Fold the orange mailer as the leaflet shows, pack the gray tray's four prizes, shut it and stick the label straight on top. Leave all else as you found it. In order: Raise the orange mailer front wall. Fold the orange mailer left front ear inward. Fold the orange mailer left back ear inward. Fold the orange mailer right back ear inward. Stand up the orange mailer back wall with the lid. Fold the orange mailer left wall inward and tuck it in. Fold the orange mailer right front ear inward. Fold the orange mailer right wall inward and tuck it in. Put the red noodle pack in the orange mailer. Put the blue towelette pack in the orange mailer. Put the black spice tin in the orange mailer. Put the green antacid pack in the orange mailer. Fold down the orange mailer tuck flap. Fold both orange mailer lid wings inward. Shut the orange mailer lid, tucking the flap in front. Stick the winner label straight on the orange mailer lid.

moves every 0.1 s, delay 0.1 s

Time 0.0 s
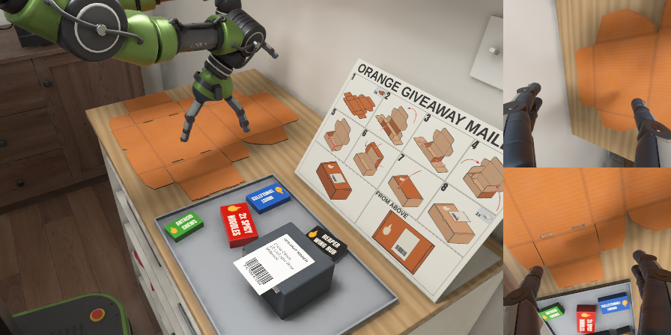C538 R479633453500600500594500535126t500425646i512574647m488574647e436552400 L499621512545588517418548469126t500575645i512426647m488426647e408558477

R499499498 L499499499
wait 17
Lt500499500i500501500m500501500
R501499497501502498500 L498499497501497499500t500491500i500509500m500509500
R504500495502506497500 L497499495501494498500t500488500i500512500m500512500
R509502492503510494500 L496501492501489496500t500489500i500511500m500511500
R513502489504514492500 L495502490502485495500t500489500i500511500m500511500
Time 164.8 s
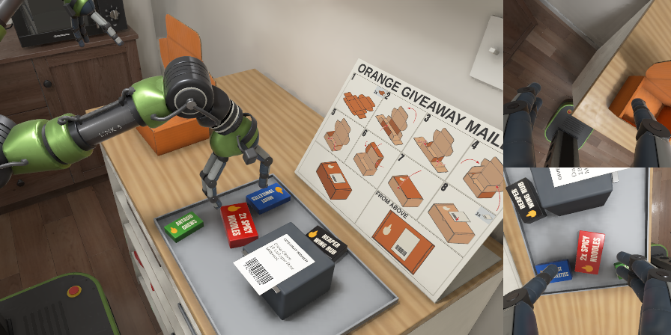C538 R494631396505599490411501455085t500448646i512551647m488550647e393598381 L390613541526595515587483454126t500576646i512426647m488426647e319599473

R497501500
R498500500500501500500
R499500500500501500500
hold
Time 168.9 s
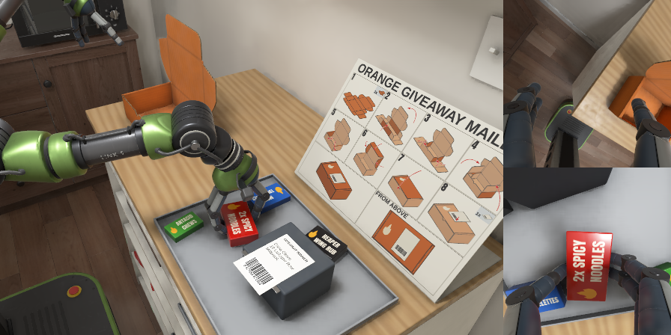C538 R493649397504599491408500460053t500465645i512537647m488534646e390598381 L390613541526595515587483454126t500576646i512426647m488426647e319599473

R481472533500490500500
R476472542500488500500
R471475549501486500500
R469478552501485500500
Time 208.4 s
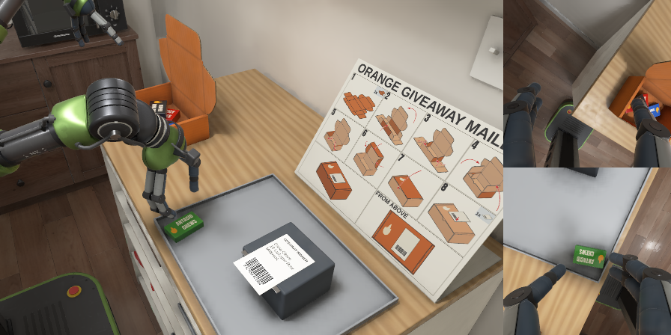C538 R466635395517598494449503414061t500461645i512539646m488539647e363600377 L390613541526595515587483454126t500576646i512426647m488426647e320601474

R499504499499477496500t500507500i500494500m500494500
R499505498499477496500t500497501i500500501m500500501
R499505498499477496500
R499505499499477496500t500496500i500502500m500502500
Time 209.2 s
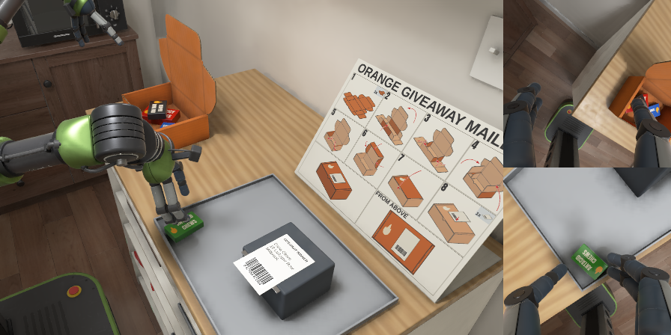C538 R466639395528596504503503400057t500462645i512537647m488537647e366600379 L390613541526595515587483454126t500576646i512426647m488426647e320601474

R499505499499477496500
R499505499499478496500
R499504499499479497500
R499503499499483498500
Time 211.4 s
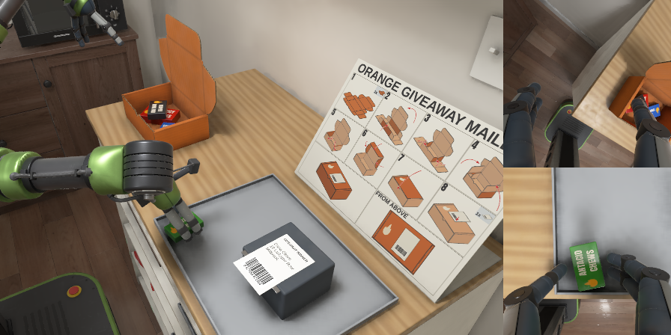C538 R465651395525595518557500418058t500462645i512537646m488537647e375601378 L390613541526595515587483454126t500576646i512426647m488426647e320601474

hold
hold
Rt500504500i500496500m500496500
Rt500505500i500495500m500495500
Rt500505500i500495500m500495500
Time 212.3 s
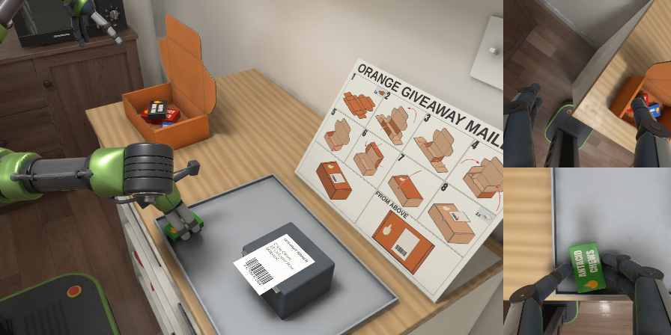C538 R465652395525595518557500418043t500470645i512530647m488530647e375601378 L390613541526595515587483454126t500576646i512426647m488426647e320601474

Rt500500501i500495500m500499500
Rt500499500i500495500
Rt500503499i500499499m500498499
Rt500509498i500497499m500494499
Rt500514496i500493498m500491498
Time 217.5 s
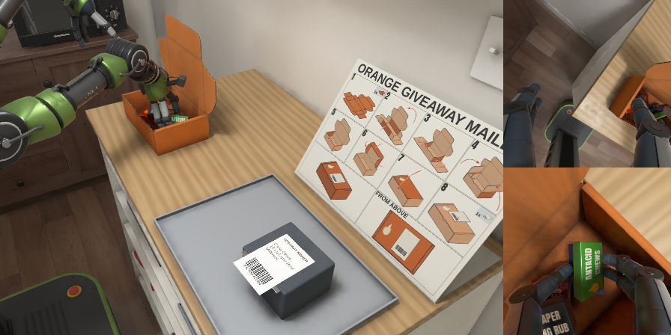C538 R449649485530595496487500401043t500470645i512529646m488530646e386599395 L390613541526595515587483454126t500576646i512426647m488426647e320601474

Ri500500499
hold
Rt500492500i500508500m500507500
R500499500t500491501i500509501m500508500
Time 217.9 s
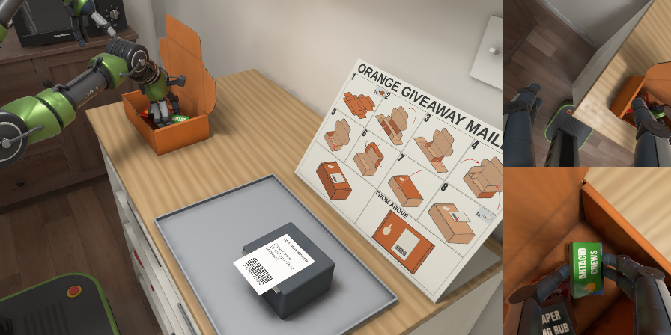C538 R449649485530595496488500401045t500469645i512530645m488531646e386599395 L390613541526595515587483454126t500576646i512426647m488426647e320601474

R500499501
R500499502
R500499502t500498500i500502500
R500499502
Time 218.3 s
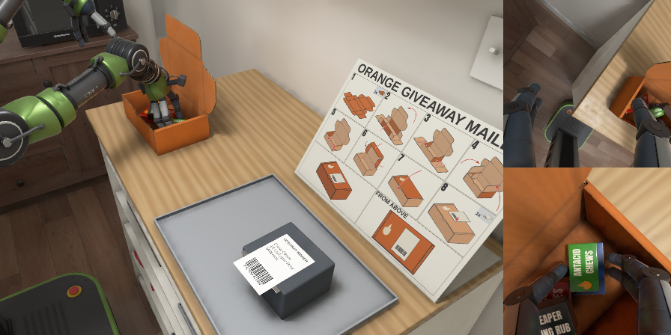C538 R449649486530595496488500401059t500461646i512537646m488538646e386598396 L390613541526595515587483454126t500576646i512426647m488426647e320601474

hold
R499500500
hold
hold
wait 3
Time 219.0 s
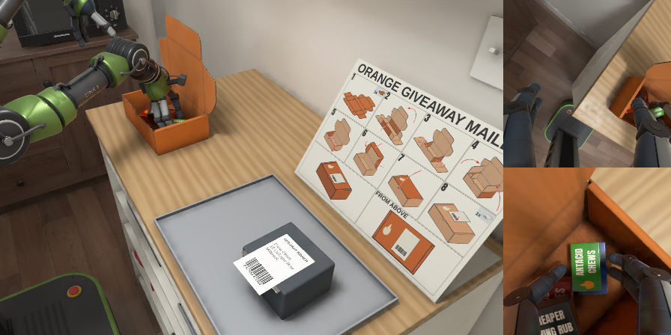C538 R449649486530595496488500401061t500460645i512538646m488538646e386598396 L390613541526595515587483454126t500576646i512426647m488426647e320601474

hold
R500499498
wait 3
R499495499 L501499497500501500500
R499488499 L503499495500502500500t500495500i500504500m500504500
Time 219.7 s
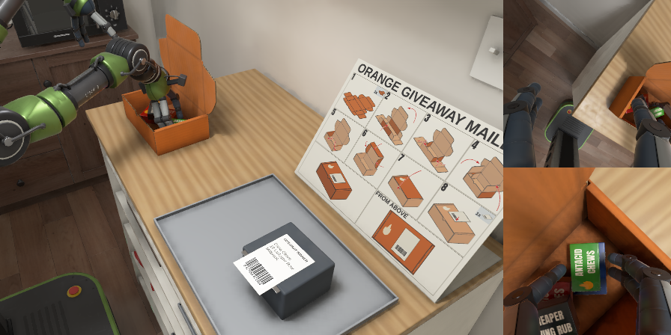C538 R449648486530595496487500401061t500460645i512538646m488538646e386598396 L390613541526595515587483454126t500576646i512426647m488426647e320601474

R500477499500500499500 L509500489498505500500t500487500i500512500m500512500
R500466499501499498500t500496500i500504500m500505500 L516501481497508501500m500512500
R501458499502497496500t500488500i500513500m500513500 L525502471495512502500t500490499i500510499m500511499
R502456498504494493500t500480500i500521500m500520500 L532502464494515503500t500490500i500511500m500511500
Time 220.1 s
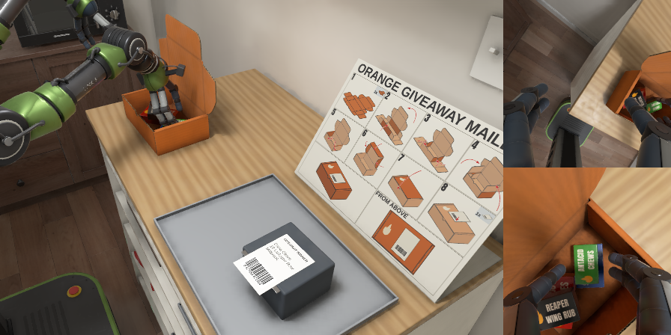C538 R449640486532595497488501401064t500458645i512540646m488540646e386598396 L394613537526596511584483448109t500564646i512437647m488438647e320601475

R504458497506491490500t500478500i500522500m500521500 L537502459493518503500t500489500i500511500m500512500
R506461497507489487500t500477500i500523500m500523500 L539502457492519503500t500488500i500512500m500513500
R506464497508488485500i500516500 L540502456492519502500t500489500i500510500m500505500
R506466497508487484500t500491500m500510500 L540503456492519502500t500496500i500504500m500505500
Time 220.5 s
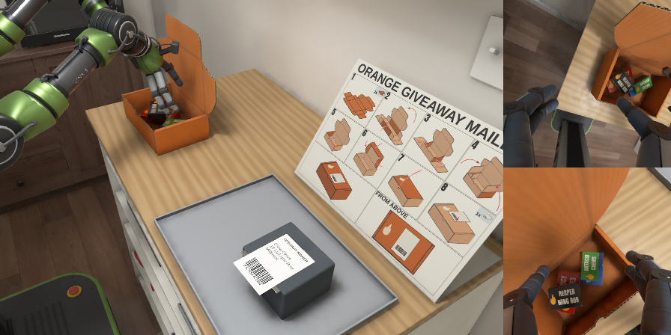C538 R451626486543590507500508400119t500431646i512568647m488567647e385599393 L406614523523597498572481434083t500551646i512450647m488452647e325600479

R506467496509486483500 L537507458492518502500m500501500
R507466496509486483500t500499500 L533512463493516502500t500493500i500505500m500508500
R507466496509487484500 L525519471495513502500t500498500i500502500m500502500
R507466497509487484500 L518525480496509501500t500491499i500507500m500507500
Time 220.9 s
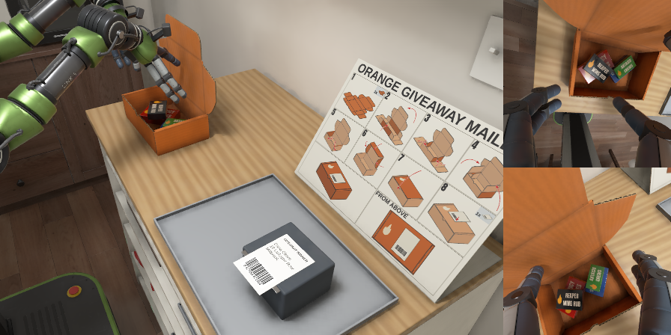C538 R454614486557578525519517403126t500426646i512573647m488573647e381600386 L419618509518597485558477422072t500545646i512455647m488456647e333599483

R507467497509487484500 L509526489t500502500i500500499m500498500
R507467497509487483500 L503522495t500502500i500499500m500498500
R508467497509487483500 L500514498
R508467497509486483500
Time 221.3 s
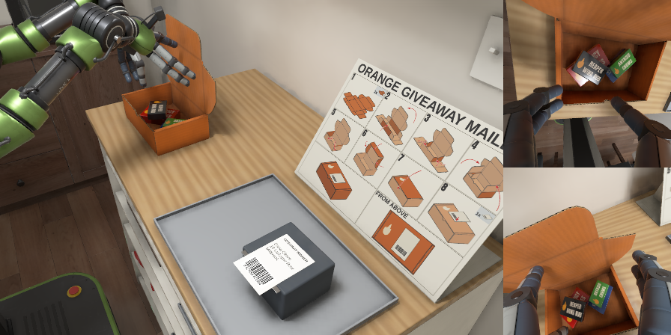C538 R456602485566563542537521410126t500426646i512573647m488573647e378600381 L423626505517597481553475419071t500544646i512456646m488457647e335599483

R509467497509486484500
R509468497509487484500
R509471497508488484500
R509475497508489485500
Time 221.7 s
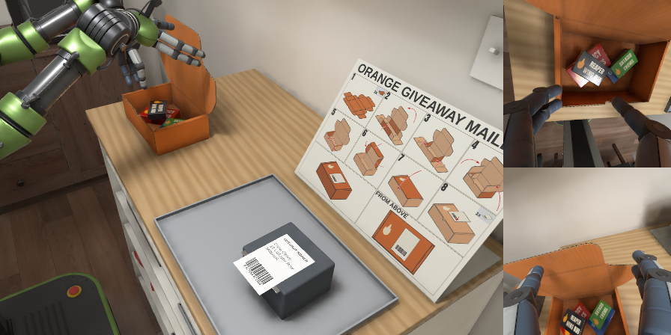C538 R460591485568544558555521419126t500426646i512573647m488573647e377601379 L423627505517597481553475419072t500545646i512455647m488456647e334599483

R507482497506491489500
R505489498504493492500
R502495498503496495500
R501498499
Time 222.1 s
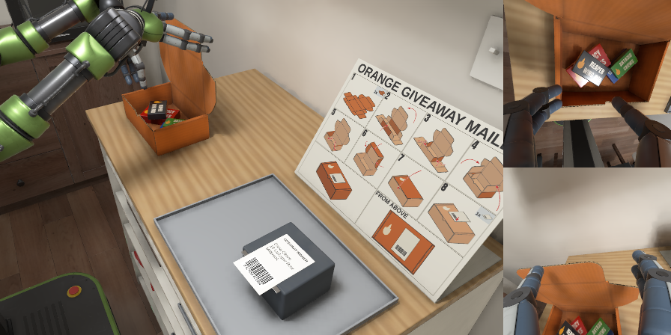C538 R462584484566531568566518427126t500426646i512573647m488573647e377601379 L423627505517597481553475419073t500545646i512455647m488456647e334599483

hold
hold
hold
R505500504 L499502499
R513500509 L499504499
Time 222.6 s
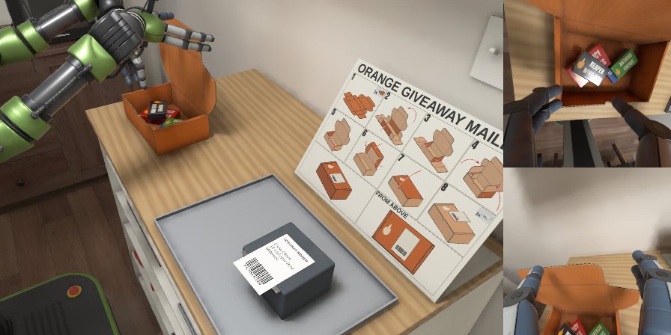C538 R463584484566530569567518428126t500426646i512573647m488573647e377601379 L423627505517597481553475419073t500545646i512455647m488456647e334599483

R522501515 L499508499
R528501519500499500500 L499510500
R527501518 L499510500
R522500515 L499508500
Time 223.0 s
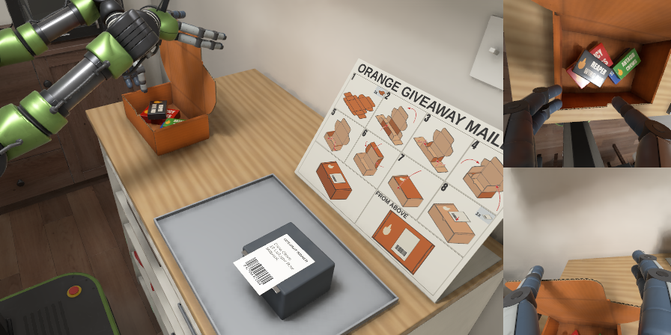C538 R470585490566530569567518428126t500426646i512573647m488573647e383600384 L423630505517597481553475419073t500545646i512455647m488456647e334599483

R513500508
R505499503
L499500499
hold
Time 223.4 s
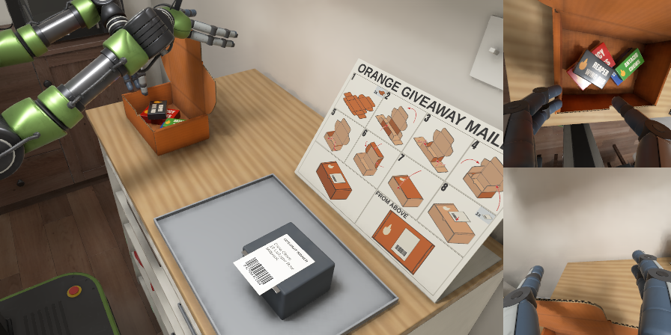C538 R475585493566530569568518429126t500426646i512573647m488573647e388599388 L422632505517597481553475419073t500545646i512455647m488456647e333599482

hold
hold
L500501499
L499502499
L499502499
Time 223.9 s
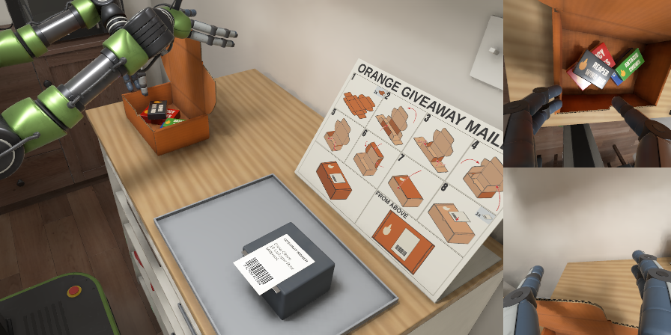C538 R475585493566530569568518429126t500426646i512573647m488573647e388599388 L423632505517597481553475419073t500545646i512455647m488456647e333599482

L499502499
L499502500
hold
L499503499
hold
Lm500498501
hold
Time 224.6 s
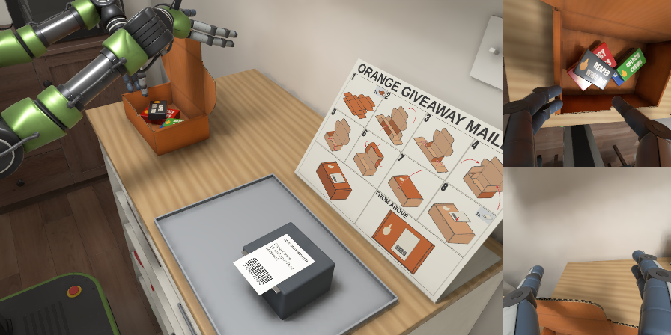C538 R475585493566530569568518429126t500426646i512573647m488573647e388599388 L422633505517597482553476419072t500545646i512456647m488457646e333599482

hold
Lm500497501
L499503499
hold
Lm500496501
hold
hold
Lm500495501
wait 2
R500502500 Lm500494501
R499505499500500499500
R497509498501500498500
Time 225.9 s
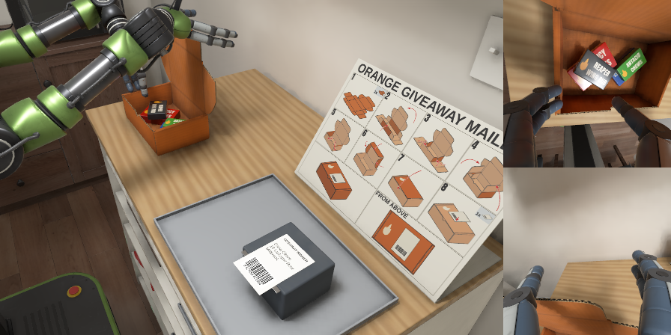C538 R475585493566530569568518429126t500426646i512573647m488573647e388599388 L422633505516597482553476419072t500545646i512455647m488457646e333599482

R493511496503501496500 Lm500494501
R487510492507502493500
R481507488510502490500
R477505485511503489500 Lm500493501
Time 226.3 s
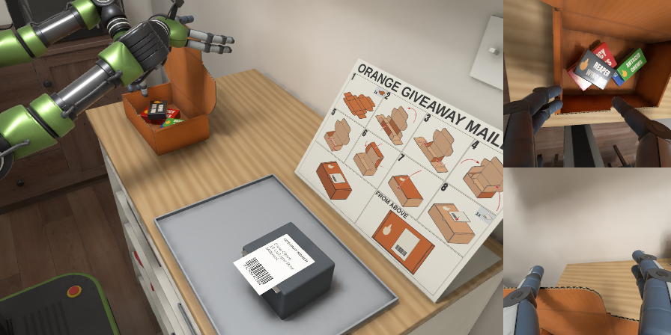C538 R473589491568522570568518429126t500426646i512573647m488573647e385600386 L423633505516597482554476419072t500545646i512455647m488456646e333599482

R476505484511503488500
R476509485510503490500
R478513485508502492500
R480518486503501496500 Lm500493501
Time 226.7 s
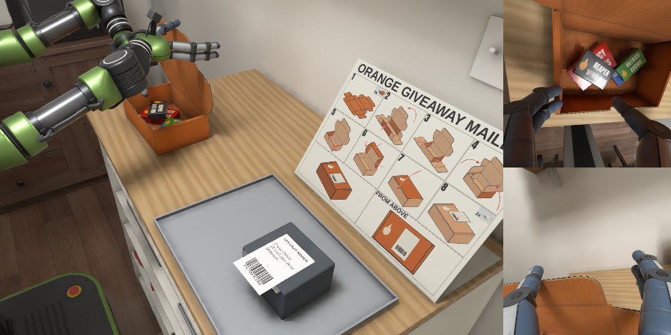C538 R464590485572503569568519429126t500425645i512573647m488573647e373600375 L423633505516597482553476419072t500545646i512455647m488456647e333599482

R481523487499500499500t500501500
R483528490494500502500 L499504500
R486531492490499505500t500505502
R490531496487499508500t500506503
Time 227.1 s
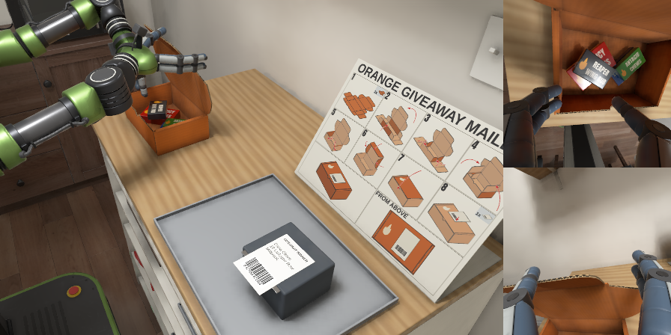C538 R458595481572504570567521429126t500422644i512573647m488573647e369600371 L422632504517597483553476419073t500545646i512455647m488455647e333599482

R493525497485500510500t500506503 L500505500
R495521497484501513500t500505502
R496519497483502515500
R498520498483503517500 L500503499m500492501
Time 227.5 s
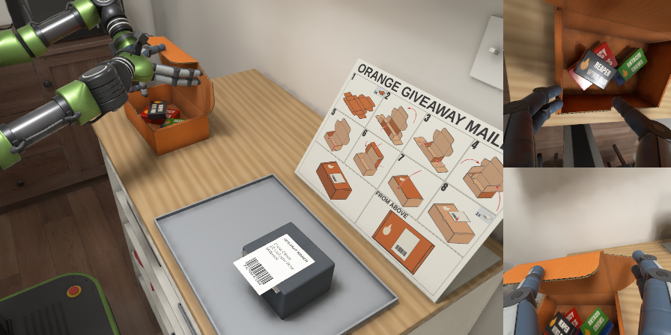C538 R455604480569525568565520427126t500426646i512573647m488573647e367600369 L422633505516597482554476419072t500545646i512456647m488457646e333599482

R501520499483504517500 L500503498m500491501
R505520502484505517500
R507520503486505515500 Lm500490501
R507513504489504511500
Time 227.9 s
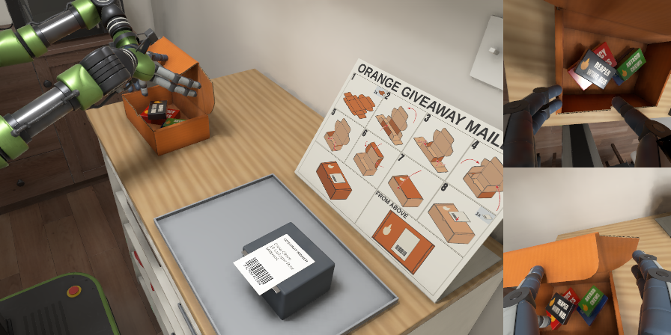C538 R456611480563552558557519420126t500426645i512573647m488573647e371600373 L422633505516597481554475420073t500545646i512456647m488454647e333599482

R504508502493502507500
R500500500497501501500
R496491497501500496500
R493481495504499492500
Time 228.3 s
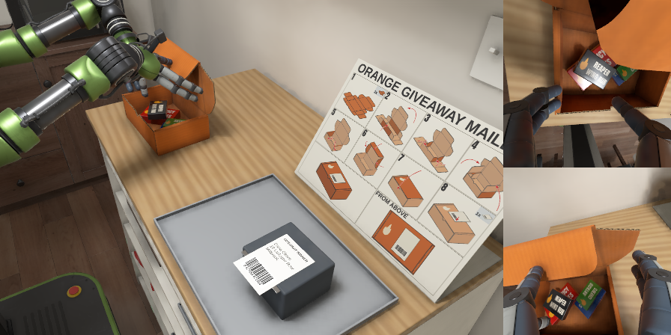C538 R456612480562556555555518419126t500426646i512573647m488573647e373600375 L422633505516597482554476419073t500545646i512456647m488454647e333599482

R490474493506499490500 Lm500494500
R490469492506498490500 Lm500495500
R491468493505497492500t500499500
R494473495504497494500t500498499
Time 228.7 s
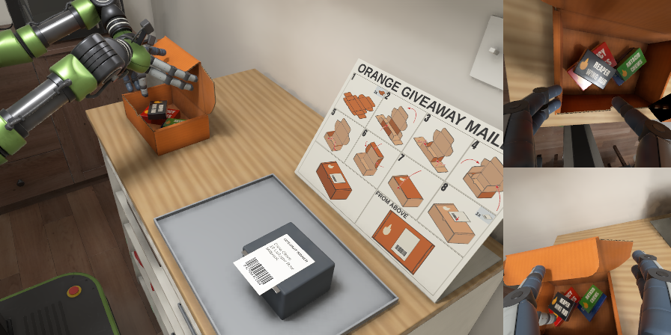C538 R453603478566547559558518421126t500429646i512573647m488573647e369600371 L422633505516597482554476419073t500545646i512456647m488454647e333599482

R496480497t500498499
R497489499 Lm500496501
R498494500501499499500t500499500
hold
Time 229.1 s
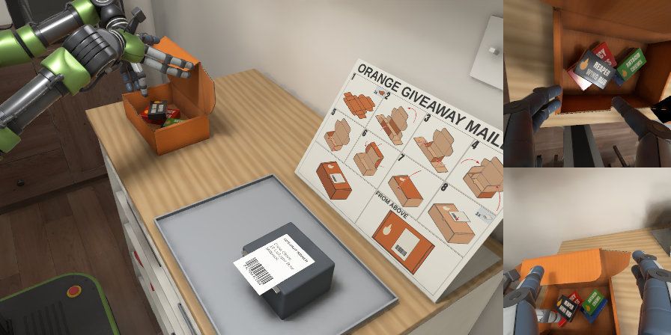C538 R452597477566543561561517422126t500426646i512573647m488573647e368600370 L422633505517597483554476419073t500545646i512456647m488454647e333599482

Lm500497501
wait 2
Lm500497500
hold
R500501501
hold
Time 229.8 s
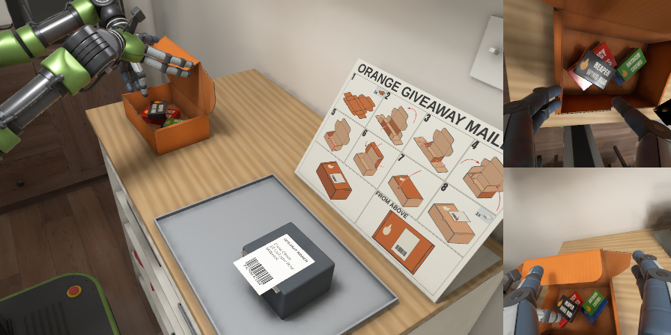C538 R452596478566542562561518423126t500426646i512573647m488573647e368600370 L422633505517597483554476419073t500545646i512456647m488455647e333599482

Lm500498501
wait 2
R494500494t500508500i500492500m500492500 L499502500
R489502487t500511500i500488500m500488500 L498499502
R485505480499499500500t500511499i500489499m500489499 L493494504
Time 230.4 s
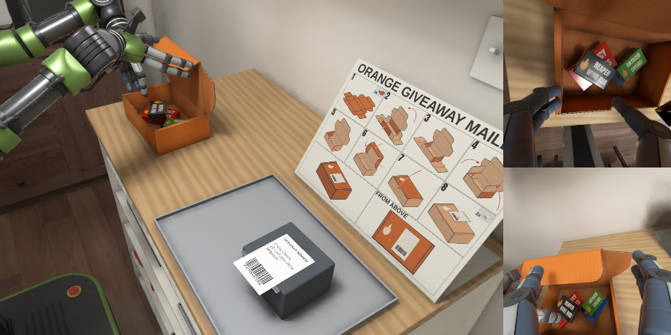C538 R451597477566542562561518423121t500430646i512568647m488569647e366600368 L422633505517597483554476419073t500545646i512456647m488455647e333599482

R486507477498498500500t500510499i500490499m500490499 L488488507m500499500
R492509480497497499500t500511500i500489500m500489500 L484483509500501499500m500502499
R500512484496495498500t500512500i500488500m500488500 L483482510503501497500
R507514489495494498500t500512500i500488500m500488500 L485483510506502493500
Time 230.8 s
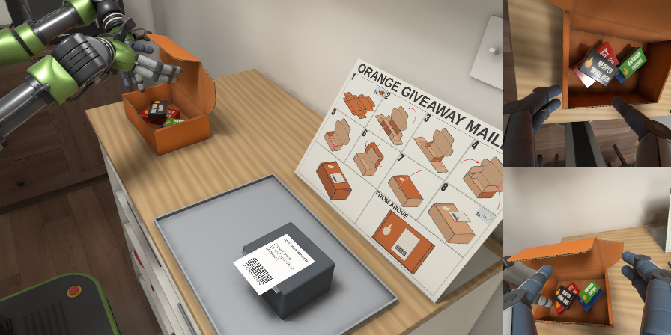C538 R448599471565543563563516424097t500442645i512556646m488556646e361598364 L419629507517597482553475419073t500545646i512456647m488454647e332599482

R511515491494494498500t500504500i500497500m500497500 L489486511509502489500
R512514492494494498500t500513500i500490500m500490500 L494487511511503486500
R513514492494494498500t500503500i500497500m500497500 L497489511513503484500
R512514492494494498500t500513499i500489500m500489500 L499489510514503482500
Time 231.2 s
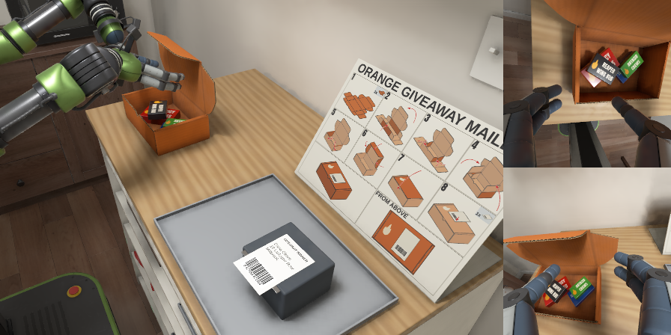C538 R451604467562545564569509428076t500453646i512546647m488547647e361599367 L416624511528596490548477416073t500545646i512456647m488455646e327600480

R513514492494494499500t500497500i500502500m500501500 L498490511515503482500
R513514493494494499500 L499489511515503482500
R513513495495494499500 L499490511515503482500
R513511498496496499500 L499490511514503482500
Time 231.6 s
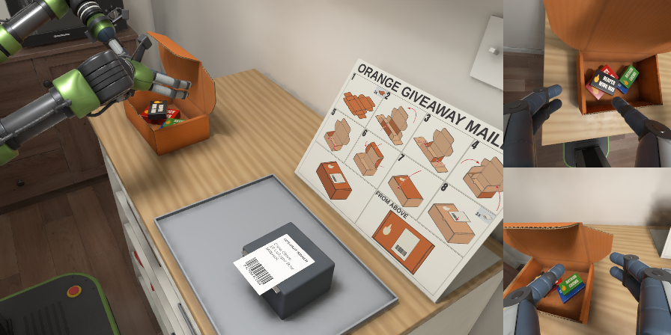C538 R455609465558549566574503433068t500457646i512542647m488542647e365600371 L416620516548588505541483410073t500545646i512456647m488455646e321601474

R514509501497497499500 L499490511514504482500
R514507505m500501500 L499490511515503482500
R515505508 L500490512515503482500
R514504509 L501492512514503483500
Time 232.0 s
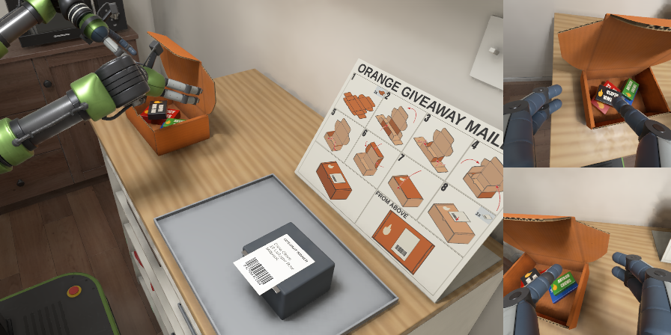C538 R460613465555551566577500436072t500455646i512544647m488544647e369600374 L416617520566574516534490406073t500545646i512456647m488455646e315600469

R513504508 L505493513513503484500
R510503507 L512497513510502487500
R507502505 L519500513508502490500
L521502511505501494500
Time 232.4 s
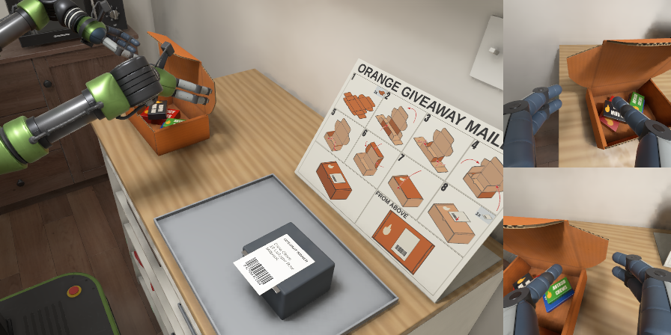C538 R465615468555551566577500436073t500454646i512544647m488544647e374601377 L419614525579556523529499404073t500545646i512456647m488455646e313600466

L519503508
R500499500 L513502504
L507501502
hold
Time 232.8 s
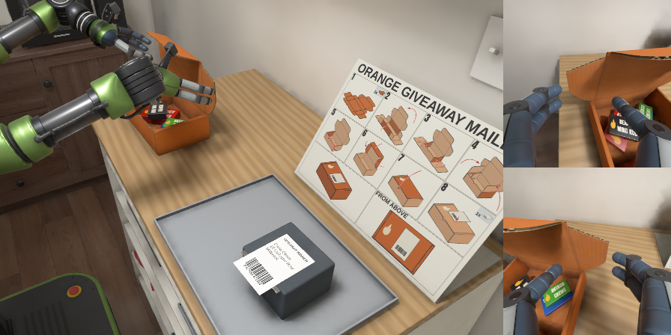C538 R466615469555551566577500436073t500454646i512544647m488544647e375601378 L426615528582551525528501404073t500545646i512456647m488455646e316600470

L501500500
hold
hold
hold
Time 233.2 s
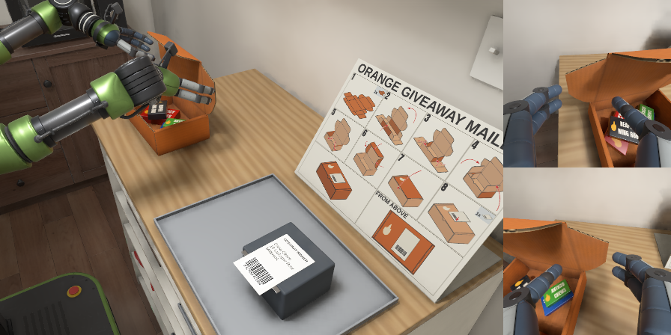C538 R466615469555551566577500436073t500454646i512544647m488544647e375601378 L427615528582551525528501404073t500545646i512456647m488455646e316600470

L499499499
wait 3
R499499499
R499499498
hold
hold
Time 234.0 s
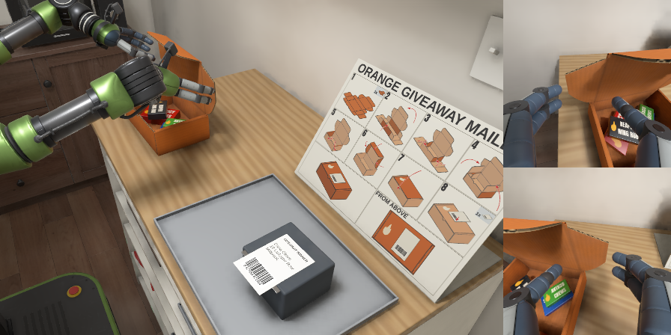C538 R466615469555551566577500436073t500454646i512544647m488544647e375601378 L427615528582551525528501404073t500545646i512456647m488455646e316600470

hold
R502499501500499500500 L501499502500501500500
R505499503499498500500 L505499504500502500500
R511499506499496500500 L510499509500504500500
R515499509499495500500 L514499512500505501500
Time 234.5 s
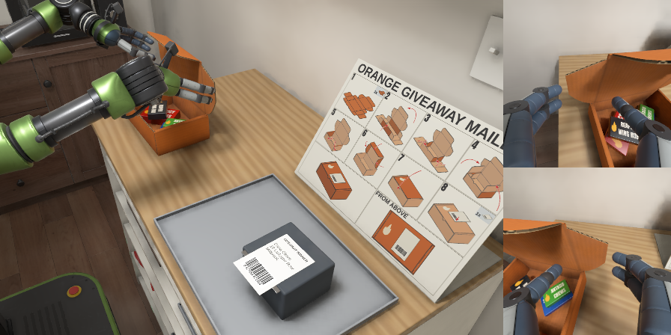C538 R467615469554551567578499437073t500454646i512544647m488544647e378601379 L428615529583551524527501404073t500545646i512456647m488455646e319601472

R517499511499493500500 L516499513500507501500
R515498513499492500500 L517498510500508501500
R510498513499493500500 L515498504500507501500
R504498513 L513498499
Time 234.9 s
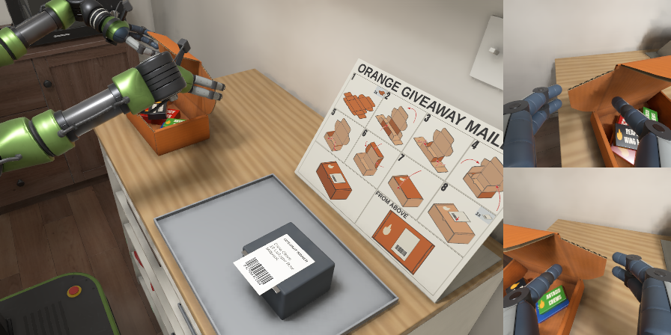C538 R473615474548552570583499444073t500454646i512544647m488544647e387600384 L434615533584552517519502402073t500545646i512456647m488455646e326600480

R499499511 L509499495
R496499508 L506499493
R496499504
L501499497
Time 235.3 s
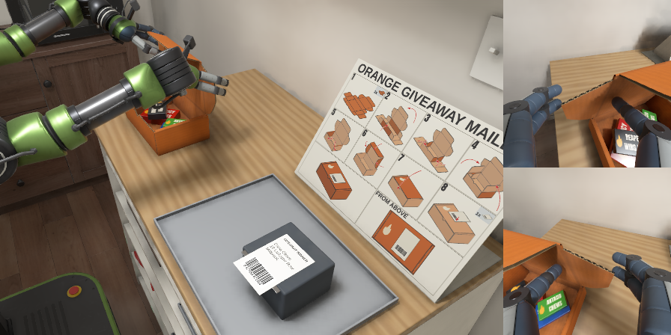C538 R473614477547553571584499446073t500454646i512544647m488544647e388600385 L437615532584553515517502401073t500545646i512456647m488455646e327600481

hold
R499499500
hold
R499499500
hold
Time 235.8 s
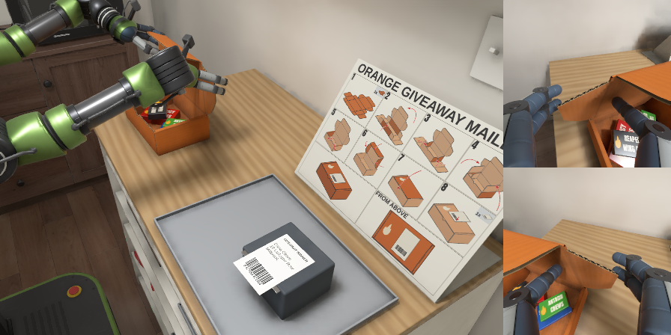C538 R473614478547553571584499446073t500454646i512544647m488544647e388600385 L437615532584553515517502401073t500545646i512456647m488455646e327600481

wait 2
R498500499501503500500 L499500497500497499500
R496500500501507500500 L499500496500493499500
R493500500501512500500 L497500493500488499500
R490499500501516499500 L496499491500483499500
